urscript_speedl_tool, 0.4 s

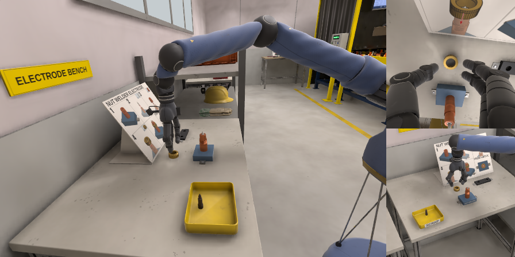R -115 362 734, 0 100 -1, 10 1 100, 54, tips 0 -39 177, 15 37 178, -15 37 178. Base. Camera 425, -3 38 92, 100 8 0

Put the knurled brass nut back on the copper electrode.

speedl(in_tool([0.001, 0.000, 0.072, -0.01, -0.02, 0.00]), a=5)
rq_move(177)
set_thumb([0.000, 0.016, -0.002])
set_index([0.000, -0.008, -0.001])
set_middle([0.000, -0.007, -0.001])
set_base([0.000, 0.000, 0.000])
